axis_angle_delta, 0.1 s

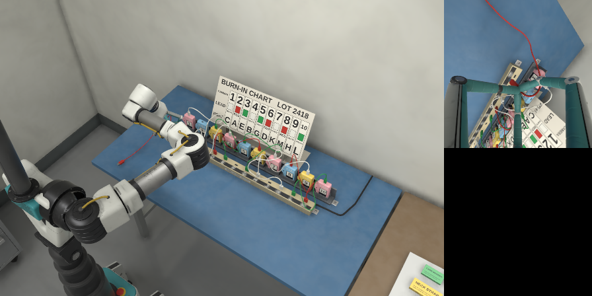R 666 35 919, 41 -1 -91, 91 -1 41, 0, tips 0 -2 164, 7 3 167, -7 3 167. Base. Camera -272 -955 2300, 52 40 -75, 57 -82 -4

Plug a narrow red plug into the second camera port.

position: 5.3 -3.0 0.9; rotation: -0.01 -1.00 0.04 11.2; thumb: 0.0 0.4 -0.2; index: -1.0 -0.4 -0.6; middle: 1.0 -0.5 -0.6
base: 0.0 0.0 0.0
